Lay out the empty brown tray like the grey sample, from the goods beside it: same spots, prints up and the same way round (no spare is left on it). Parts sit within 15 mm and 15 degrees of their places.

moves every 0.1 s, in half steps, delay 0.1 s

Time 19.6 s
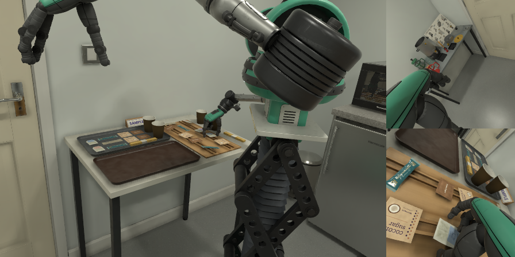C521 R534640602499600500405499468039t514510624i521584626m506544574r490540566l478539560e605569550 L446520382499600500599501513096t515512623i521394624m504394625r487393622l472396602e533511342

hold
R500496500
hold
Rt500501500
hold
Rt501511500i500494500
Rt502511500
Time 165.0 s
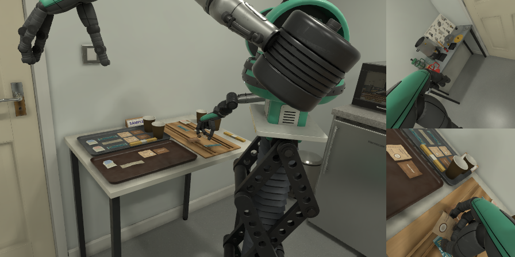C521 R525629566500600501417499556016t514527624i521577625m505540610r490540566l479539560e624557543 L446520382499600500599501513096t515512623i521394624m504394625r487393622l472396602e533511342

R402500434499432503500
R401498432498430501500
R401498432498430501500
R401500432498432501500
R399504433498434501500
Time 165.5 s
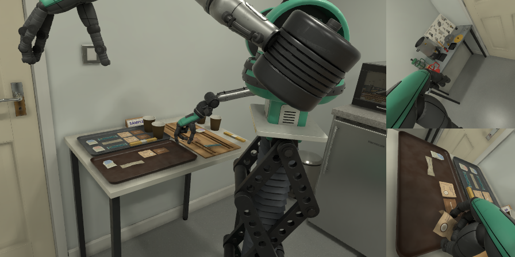C521 R497629547499600500400499494016t514527624i521577625m505540610r490540566l479539560e600558570 L446520383499600500599501513096t515512623i521394624m504394625r487393622l472396602e533511342

R397508432498438501500
R398516434499444503500
R413528440499456503500
R434540454499468503500
R463542474498482501500
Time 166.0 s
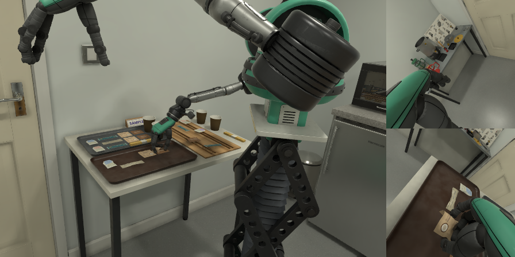C521 R473633531500600500415500447016t514527624i521577625m505540610r490540566l479539560e568562573 L446520383499600500599501513096t515512623i521394624m504394625r487393622l472396602e533511342

R487536490
R499522498
hold
hold
hold
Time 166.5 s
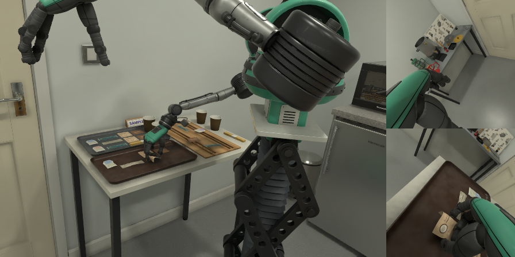C521 R468641528500600500420499440016t514527624i521577625m505540610r490540566l479539560e562566568 L446520383499600500599501513096t515512623i521394624m504394625r487393622l472396602e533511342

R491498506
R483498511
hold
R495500504
hold
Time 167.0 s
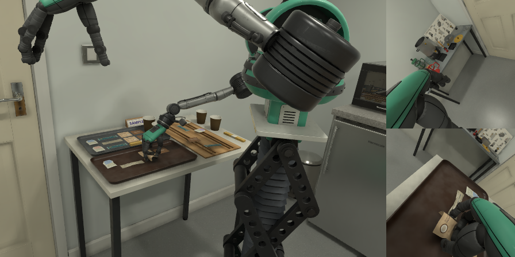C521 R466641529499600499420499440016t514527624i521577625m505540610r490540566l479539560e560566568 L446520383499600500599501513096t515512623i521394624m504394625r487393622l472396602e533511342

hold
hold
Rt501506499i500504500
Rt501487500i500507500
Rt502486501i500507500
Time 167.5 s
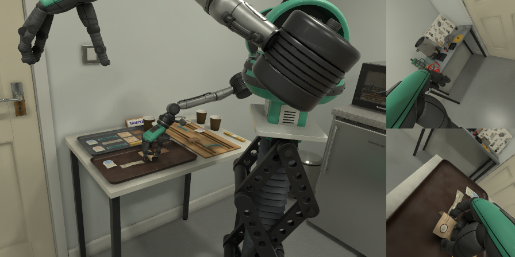C521 R466641529499600499420499440015t514528624i521577625m505540610r490540566l479539560e560566568 L446520383499600500599501513096t515512623i521394624m504394625r487393622l472396602e533511342

Ri500507500
Rt500489500i500504500
Rt499491500
Rt499492500
Rt500496500
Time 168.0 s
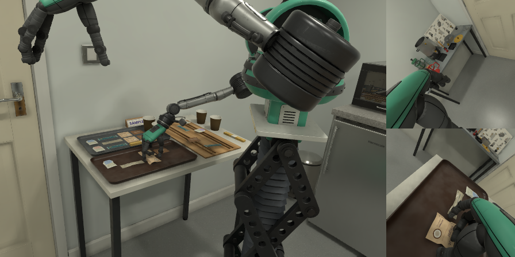C521 R466641529499600499420499440036t516512625i521586625m505540610r490540566l479539560e560566568 L446520383499600500599501513096t515512623i521394624m504394625r487393622l472396602e533511342

hold
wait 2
R500496500
R500492500
R500480500
R501466502
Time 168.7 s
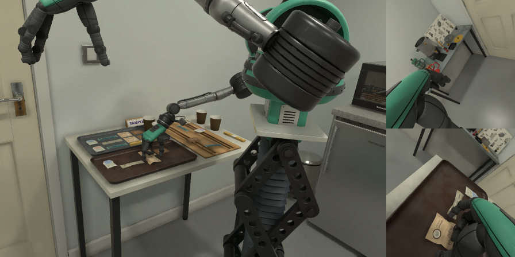C521 R466640529499600499420499440042t515507625i521587625m505540610r490540566l479539560e560566568 L446520383499600500599501513096t515512623i521394624m504394625r487393622l472396602e533511342

R500446511500498500500
R498436520
R494448528
R495472530
R496492523
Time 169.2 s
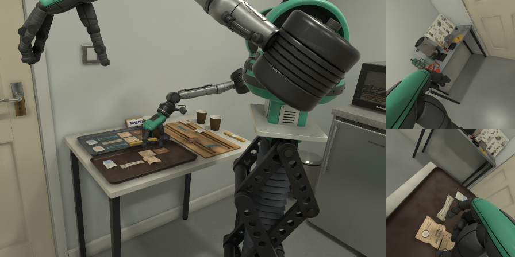C521 R465629532499600499420499440042t515507625i521587625m505540610r490540566l479539560e561561573 L446520383499600500599501513096t515512623i521394624m504394625r487393622l472396602e533511342

hold
hold
hold
R502502516500502500500t500501500i494497500m500498487
R503506533500504500500t500503500i494495500m501504465
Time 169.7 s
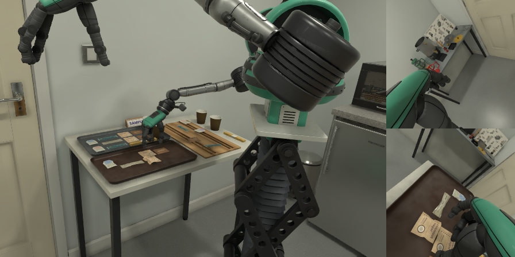C521 R465627536499600499420499440042t515507625i521587625m505540609r490540566l479539560e561560574 L446520382499600500599501513096t515512623i521394624m504394625r487393622l472396602e533511342

R503528550500506500500
R503548550500508500500
R504554537500508500500t500502500m500502496
R500548517t500502500
R500538504t500502500
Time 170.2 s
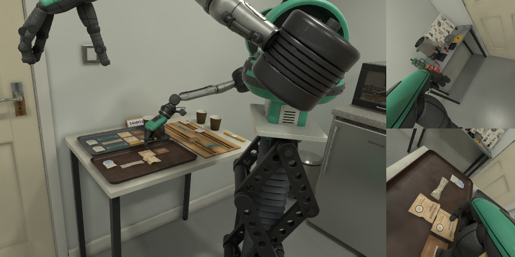C521 R466636546499600499417499444038t515510625i515582625m506544575r490540566l479539560e563560574 L446520383499600500599501513096t515512623i521394624m504394625r487393622l472396602e533511342

R500526500i500497500
R501514497t500509499i501489499m500500498r500501499l500501498
Rt500501500i500498500m500500499r500501500l500501500
R500502500i500503500r500500501
Rt500499500m500500501
